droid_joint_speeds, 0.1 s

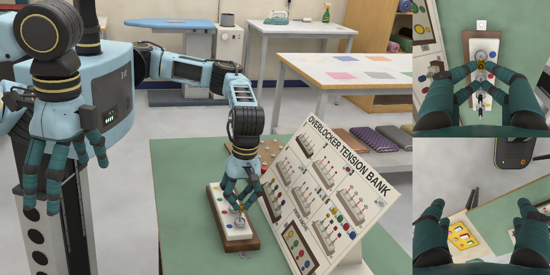R joints 47 128 -19 124 -49 102 106, 260 -398 348, 0 0 -100, 0 100 0, 112, tips 19 -66 131, 19 66 131, -19 66 131, -19 -66 131. L joints 85 11 -89 83 -96 89 -81, 464 -25 107, 0 0 -100, -89 -45 0, 8, tips 18 12 131, 19 -12 131, -19 -9 129, -19 7 129. Torso joints 731. Base. Camera 578 -807 660, -23 87 -44, 96 28 5

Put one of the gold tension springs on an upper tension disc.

[0.00, 0.00, 0.00, 0.00, 0.00, 0.00, 0.00, 0.00, 0.000, 0.000, 0.000, 0.000, 0.000, 0.000, 0.000, 0.000, 0.000, 0.000, 0.000, 0.000, -0.07, -0.01, -0.06, -0.02, -0.06, -0.08, -0.01, 1.00, 0.000, 0.000, 0.000, 0.000, 0.000, 0.000, 0.000, 0.000, 0.000, 0.000, 0.000, 0.000, 0.000, 0.000, 0.000, 0.00]
